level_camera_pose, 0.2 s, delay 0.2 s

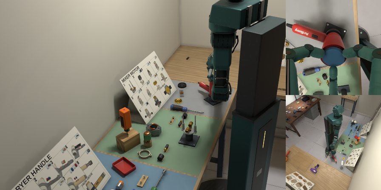R 355 982 1750, 0 100 0, 37 0 -93, 42, tips 0 -29 136, 26 15 136, -25 14 136. Base. Camera 1134, -4 52 85, 100 8 0
R589746687500600500537500407042t500500500i500500500m500500500 B500500500

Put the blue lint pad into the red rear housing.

R589743687500600500537500407049t500495502i504502503m496502502
